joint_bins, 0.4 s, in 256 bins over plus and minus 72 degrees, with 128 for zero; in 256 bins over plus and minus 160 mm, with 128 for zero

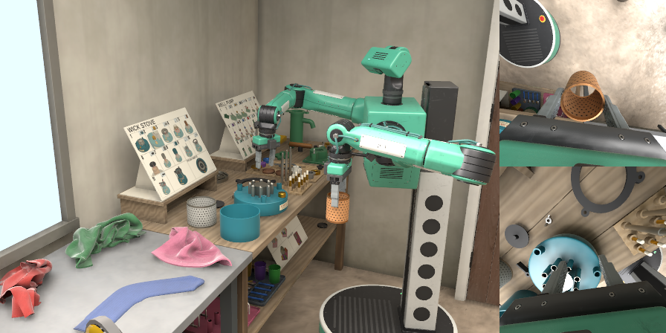R joints 98 20 -94 102 -86 88 126, 537 -5 934, 6 -2 -100, -69 -72 -3, 57. L joints 78 121 -62 137 107 -98 4, 238 504 993, -1 0 -100, 26 97 0, 68. Torso joints 542. Base. Camera 256 2037 1570, 16 -94 -30, -99 -17 0

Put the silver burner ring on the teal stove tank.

127 138 125 116 123 126 95 132 128 128 128 128 128 128 128 134 128 128 128 128
